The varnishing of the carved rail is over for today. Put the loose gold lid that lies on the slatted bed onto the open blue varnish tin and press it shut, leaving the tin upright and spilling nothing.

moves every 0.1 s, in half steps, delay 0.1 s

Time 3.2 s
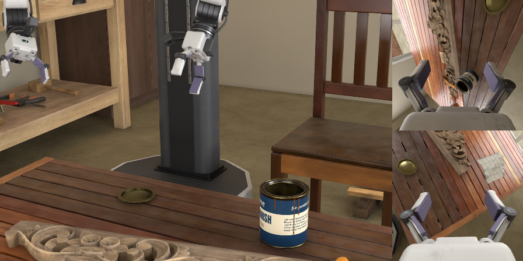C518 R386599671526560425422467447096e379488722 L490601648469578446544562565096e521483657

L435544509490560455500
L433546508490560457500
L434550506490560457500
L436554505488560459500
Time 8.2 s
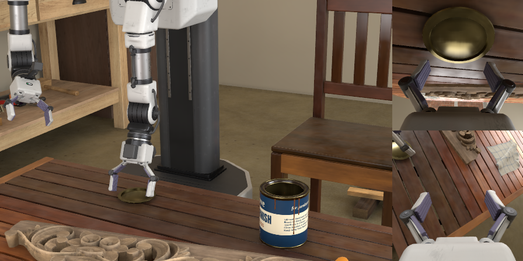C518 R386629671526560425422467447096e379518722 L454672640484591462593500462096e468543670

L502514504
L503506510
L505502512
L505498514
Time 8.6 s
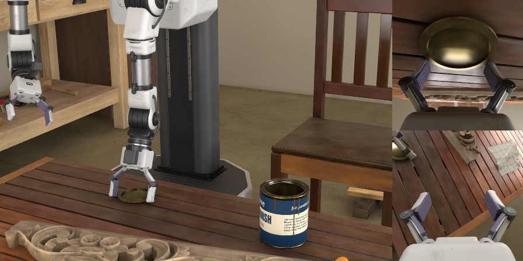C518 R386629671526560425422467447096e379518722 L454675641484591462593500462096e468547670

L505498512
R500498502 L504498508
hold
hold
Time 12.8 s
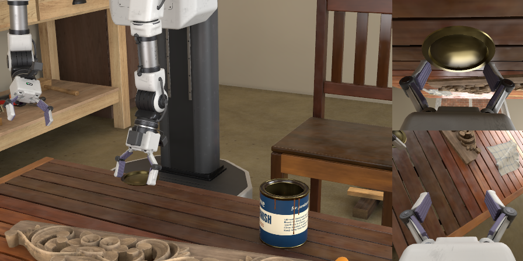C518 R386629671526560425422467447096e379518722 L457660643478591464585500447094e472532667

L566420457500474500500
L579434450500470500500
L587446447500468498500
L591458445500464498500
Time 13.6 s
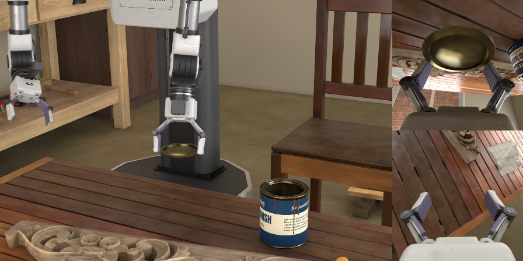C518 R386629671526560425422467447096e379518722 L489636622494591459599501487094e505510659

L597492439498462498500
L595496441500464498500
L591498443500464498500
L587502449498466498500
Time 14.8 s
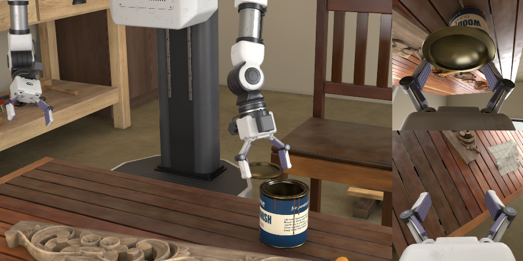C518 R386629671526560425422467447096e379518722 L539638589521591465586500551094e533524655

L548506470498482500500
L537504480498486498500
L527502487498490498500
L514498493
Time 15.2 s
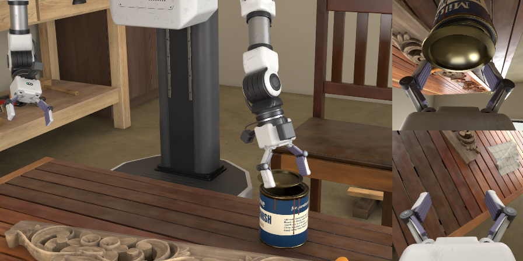C518 R386629671526560425422467447096e379518722 L549640583525591468579500562094e534532655

hold
L500496504
hold
hold
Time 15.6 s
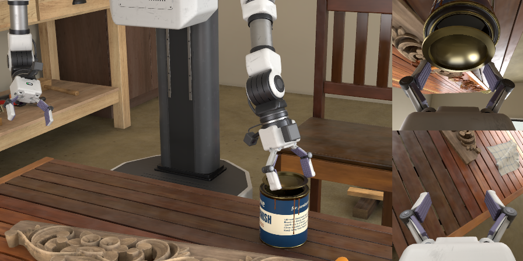C518 R386629671526560425422467447096e379518722 L551640581527591468577500563094e534534654

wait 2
L498496506
L498494508
L498494506
hold
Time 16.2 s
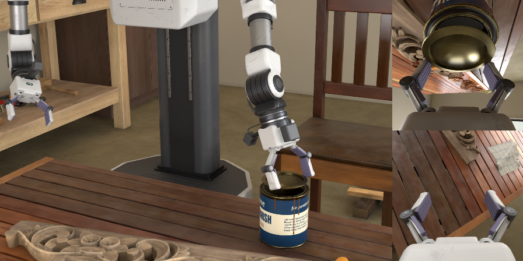C518 R386629671526560425422467447096e379518722 L551640582527591468577500563094e534533654

hold
hold
L500502506
L501506510
L501510510
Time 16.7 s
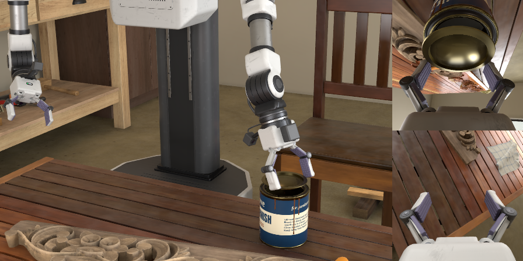C518 R386629671526560425422467447096e379518722 L551640582527591468577500563094e534533654

L500510508
L498510504
L500506504
L500504504
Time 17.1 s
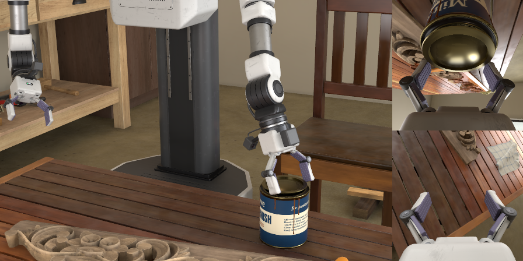C518 R386629671526560425422467447096e379518722 L551643583527591468577500563094e534535654

hold
hold
L500498504500500500510
hold
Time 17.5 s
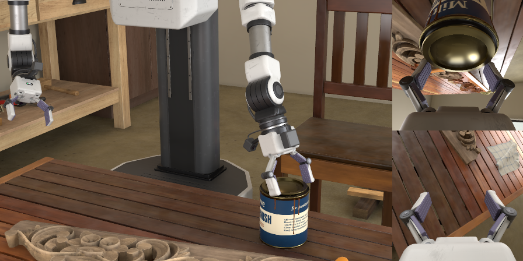C518 R386629671526560425422467447096e379518722 L551644583527591467577500563094e533536654

hold
L502494500
L504492498
L504484500
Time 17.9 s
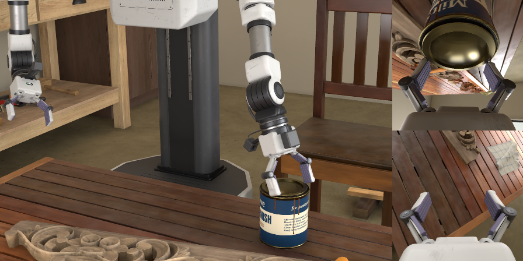C518 R386629671526560425422467447096e379518722 L551644582527591468577500563096e533537654

L500474504500500500489
L493468510
L489468515498500498460
L485476521496498498460
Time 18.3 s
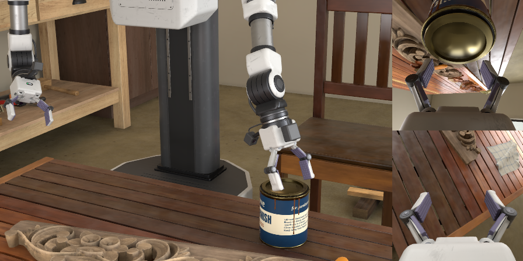C518 R386629671526560425422467447096e379518722 L551639583526591468577500563080e535533655

L483486523496498498460
L485496521496500498460
L487502515498500498470
L493502512
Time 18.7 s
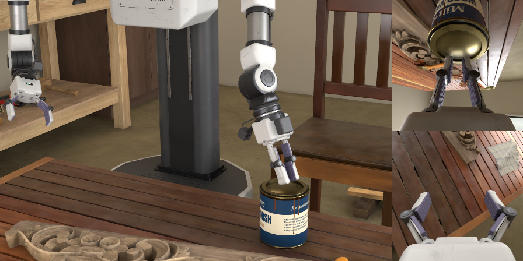C518 R386629671526560425422467447096e379518722 L548638586528589465577500564007e535527655

hold
L500496506
hold
hold
L500504504498500498500
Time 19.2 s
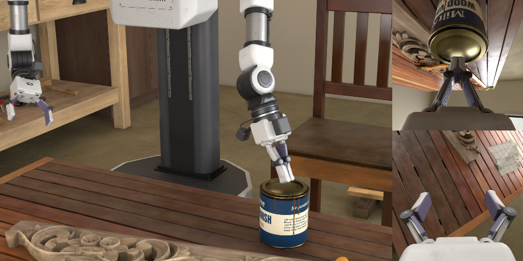C518 R386629671526560425422467447096e379518722 L548638587529589466577500564000e535527655

L500512504
L500514506
L500512504
L500514504
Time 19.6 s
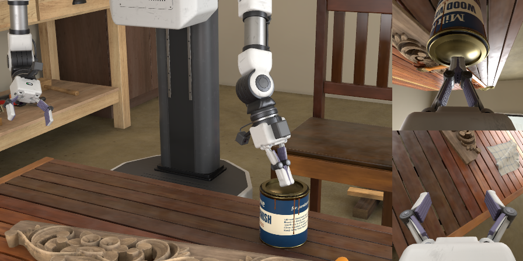C518 R386629671526560425422467447096e379518722 L547640587529589465577500564000e533529655

L500520504
L500524504
L500524504
L502526504
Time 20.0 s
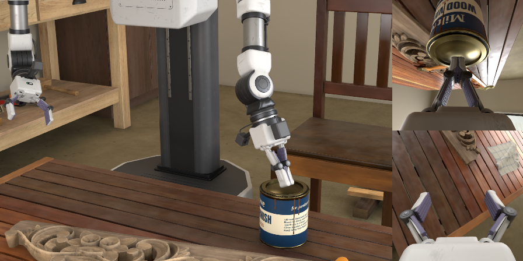C518 R386629671526560424422467447096e379518722 L547640587530588464577500564000e533530654

hold
R502500498
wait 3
L500508506
L498490506502500502526
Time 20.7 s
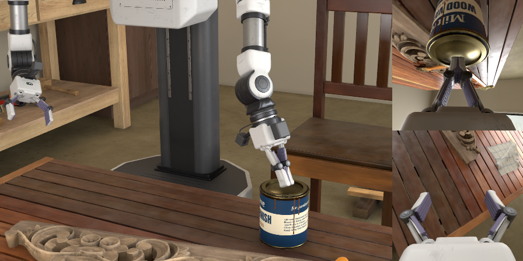C518 R386629671526560424422467447096e379519722 L547640587530588464577500564000e532531654

L493462512
L489436517500500502540
L483424527498500500540
R498498504 L478430533500500500540
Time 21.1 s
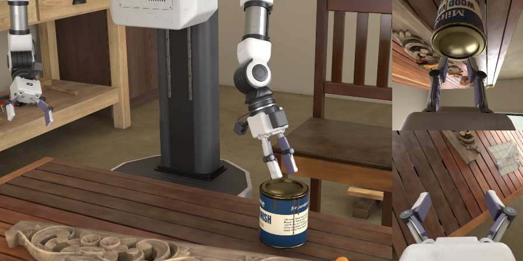C518 R386629671526560425422467447096e379518722 L546632589529589465577500564049e536523656

R498500502 L476442533500500500540
L478452529500500500534
L483464523
L489472517
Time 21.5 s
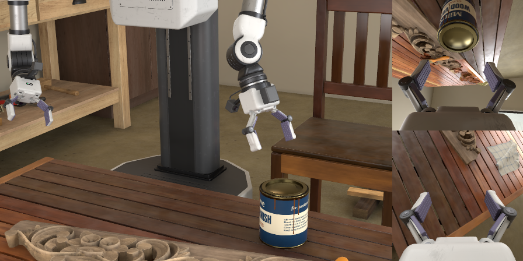C518 R386629671526560425422467447096e379518722 L541621595529589464577501563096e540510659

L493484510
hold
hold
hold
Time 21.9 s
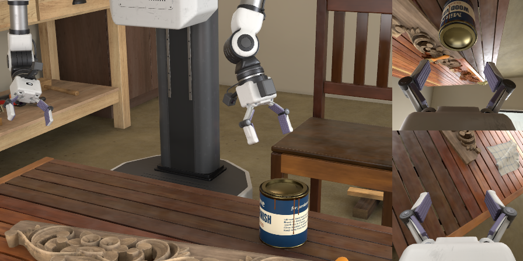C518 R386629671526560425422467447096e379518722 L540619596529589464577500564096e541507660

hold
R500498502
hold
L500498502
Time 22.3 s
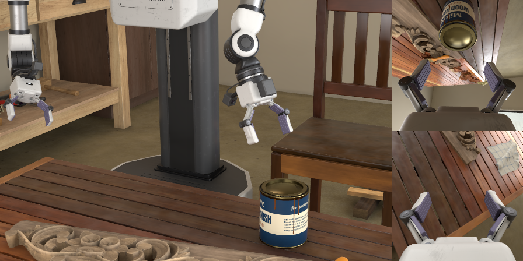C518 R386629671526560425422467447096e379518722 L540619596529589464577500564096e541507660

hold
hold
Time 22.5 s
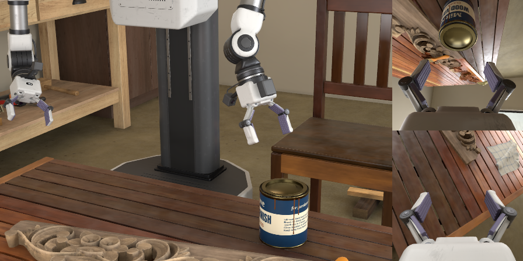C518 R386629671526560425422467447096e379518722 L540619596529589464577500564096e541507660

hold
hold
hold
hold
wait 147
done
